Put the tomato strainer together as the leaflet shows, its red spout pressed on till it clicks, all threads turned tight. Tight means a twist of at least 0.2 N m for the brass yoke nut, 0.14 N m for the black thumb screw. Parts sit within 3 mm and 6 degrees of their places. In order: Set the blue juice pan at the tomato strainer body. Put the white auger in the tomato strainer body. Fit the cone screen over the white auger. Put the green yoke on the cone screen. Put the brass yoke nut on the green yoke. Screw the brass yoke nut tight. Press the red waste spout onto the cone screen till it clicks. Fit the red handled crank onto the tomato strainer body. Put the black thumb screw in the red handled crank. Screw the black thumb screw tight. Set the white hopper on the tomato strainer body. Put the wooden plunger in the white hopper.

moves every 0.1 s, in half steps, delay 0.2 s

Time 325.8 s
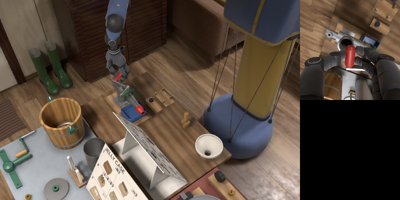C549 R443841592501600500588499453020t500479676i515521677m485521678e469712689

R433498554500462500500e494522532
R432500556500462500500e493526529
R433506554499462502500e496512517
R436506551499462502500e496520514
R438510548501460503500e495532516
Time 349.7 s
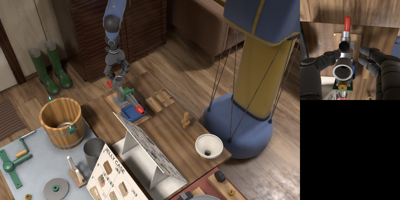C549 R445855606499600500581501558048t500464676i515535678m485535678e466730706

R474498521e501496503
R476498530e500504514
R486498536e500506522
R493498533t500506499
R489498510
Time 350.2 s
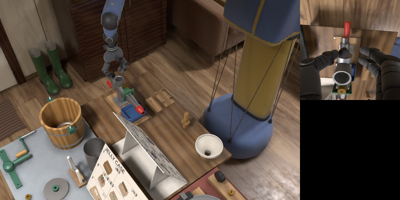C549 R439855611499600499581501559053t500459677i515535678m485535678e466729710

R485496478t500507499
R509496453
R537498448t500499500
R549498477
R539496509
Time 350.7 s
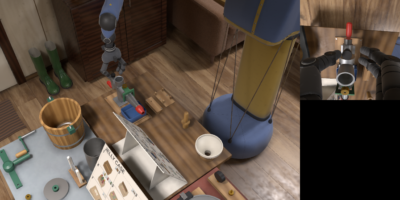C549 R440855605500600499581501558046t500466676i515535678m485535678e466729705

R510496521
R485496516
R475498520t500501500
R476500530t500502500
R483498537t500504500
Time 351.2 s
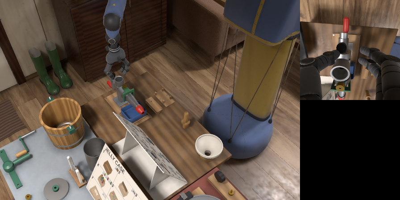C549 R442855608499600499581501559052t500461677i515535678m485535678e466730708

R491498535t500506499e501498520
R490498508t500507499
R486496477t500507499
R509496453
R537498450t500499500
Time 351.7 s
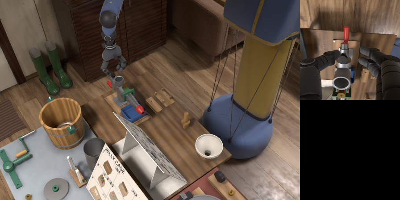C549 R437855611500600499581501558047t500466676i515535678m485535678e466729709

R547498476
R538496508
R510496521t500499500
R485496516
R475498520
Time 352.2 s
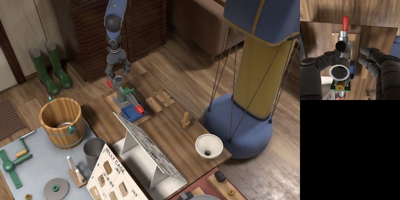C549 R445855607499600499581501559049t500463677i515535678m485535678e466730707

R476498530t500502500
R485498538e501498517
R493498533t500506499
R488498507t500507499
R485498478t500507499
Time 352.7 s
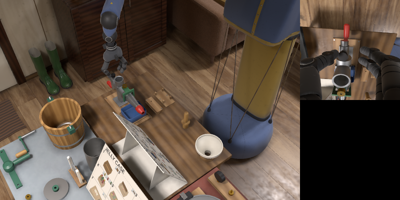C549 R439855613499600499581501558052t500460677i515535678m485535678e466729712

R509496453
R537496450t500499500
R547496476
R539496509
R511498519
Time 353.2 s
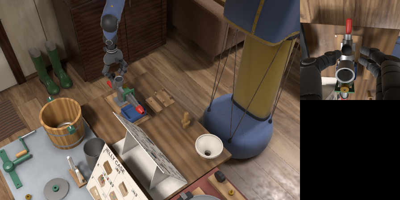C549 R443855605499600499581501558047t500465676i515535678m485535678e466730705

R485498516
R475498520
R476500530
R484500535e501500517
R491498535t500506499
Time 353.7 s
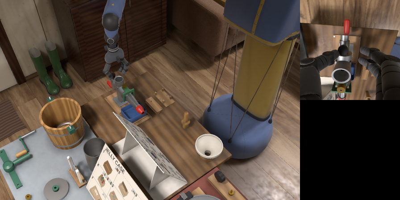C549 R440855609499600499581501559052t500460677i515535678m485535678e466730709

R489496510t500507499
R483496482t500507499
R486496477
Rt500499500
hold
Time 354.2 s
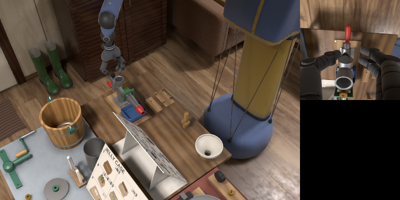C549 R436855610500600499581501558046t500466676i515535678m485535678e466729708

hold
hold
Rt500499500
R514496485
R537498462
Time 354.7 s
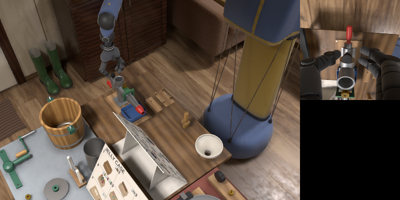C549 R436855610499600499581501558048t500465676i515535678m485535678e466729708

R547498464
R548498493
R526496515
R496496517
R479498515
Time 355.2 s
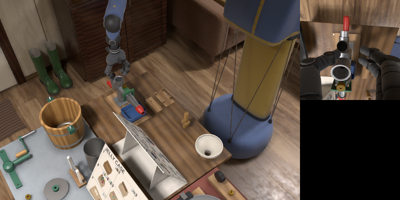C549 R445855606499600499581501558049t500464676i515535678m485535678e466730707

R475498524t500501500e501498510
R480498535t500503500
R489498538t500505500
R490498522
R484496495t500508499
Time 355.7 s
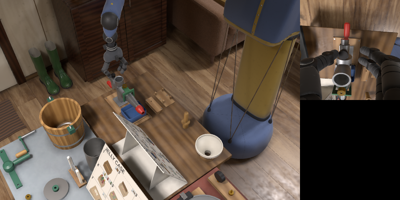C549 R439855612499600499581501559053t500459677i515535678m485535678e466729712

R497496465t500506499
R525498447t500501499
R543498459502500501500t500498500
R545496493
R525496516
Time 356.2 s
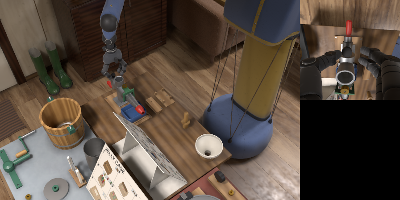C549 R442855605499600500581501558047t500466676i515535678m485535678e466730704

R497496519
R479498517e501496503
R475498524e500500507
R479498532e500506519
R489498538t500505499e501502524
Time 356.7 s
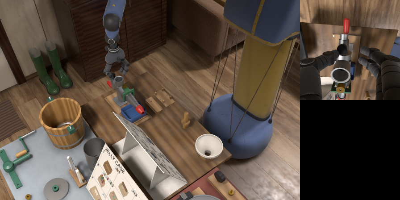C549 R441855608499600499581501559052t500460677i515535678m485535678e466729708

R491498525t500507499e501502510
R486496493t500508499e499508480
R495496463e498508456
R523498446t500501500
R545498460t500498500
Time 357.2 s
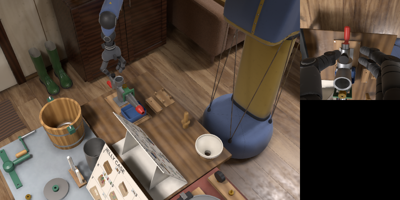C549 R437855610500600499581501558046t500466676i515535678m485535678e466729707

R547496495
R524494518
R495496518
R479498515
R475498524
